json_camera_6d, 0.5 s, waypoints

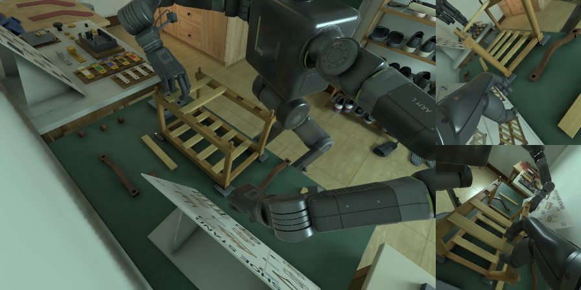R -127 -170 699, 0 61 80, 73 54 -41, 35, tips 15 21 124, 24 72 126, 6 72 125, -10 42 59, -22 40 55. L 79 180 610, -7 65 75, 50 68 -54, 36, tips 15 -21 124, 24 -72 126, 6 -72 125, -10 -40 66, -21 -39 60. Base. Camera 635, 7 -66 -75
{"right": {"position": [-0.127, -0.170, 0.699], "rotation": [0.681, -0.583, 0.443, 0.732, 0.541, -0.413], "gripper": 0.035, "thumb": [0.015, 0.021, 0.124], "index": [0.024, 0.072, 0.126], "middle": [0.006, 0.072, 0.125], "ring": [-0.010, 0.042, 0.059], "little": [-0.022, 0.040, 0.055]}, "left": {"position": [0.079, 0.180, 0.610], "rotation": [0.865, -0.335, 0.374, 0.497, 0.677, -0.542], "gripper": 0.036, "thumb": [0.015, -0.021, 0.124], "index": [0.024, -0.072, 0.126], "middle": [0.006, -0.072, 0.125], "ring": [-0.010, -0.040, 0.066], "little": [-0.021, -0.039, 0.060]}, "base": [0.000, 0.000, 0.000]}

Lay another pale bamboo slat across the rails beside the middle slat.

{"right": {"position": [-0.125, -0.187, 0.680], "rotation": [0.392, -0.719, 0.574, 0.919, 0.332, -0.211], "gripper": 0.036, "thumb": [0.015, 0.021, 0.124], "index": [0.024, 0.072, 0.126], "middle": [0.006, 0.072, 0.125], "ring": [-0.010, 0.041, 0.066], "little": [-0.021, 0.040, 0.059]}, "left": {"position": [0.079, 0.180, 0.610], "rotation": [0.865, -0.335, 0.374, 0.497, 0.677, -0.542], "gripper": 0.037, "thumb": [0.015, -0.021, 0.124], "index": [0.024, -0.072, 0.126], "middle": [0.006, -0.072, 0.125], "ring": [-0.010, -0.040, 0.065], "little": [-0.021, -0.039, 0.060]}, "base": [0.000, 0.000, 0.000]}
